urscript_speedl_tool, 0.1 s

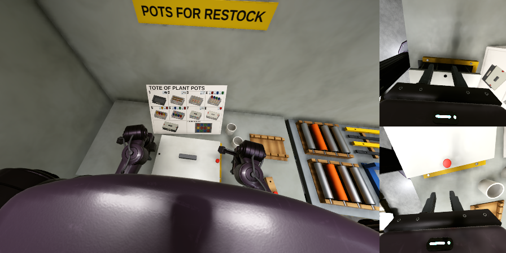R 202 639 153, 0 100 0, 26 0 96, 34. L -198 641 221, -1 100 0, 13 0 99, 45. Base. Camera 753, 0 86 50, 100 1 0

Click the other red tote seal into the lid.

speedl(in_tool([0.006, -0.003, -0.004, 0.00, 0.00, 0.00]), a=5) # right
rq_move(176) # right
speedl(in_tool([0.006, -0.003, 0.001, 0.00, 0.00, 0.00]), a=5) # left
rq_move(150) # left
set_base([-0.049, 0.249, 0.00])
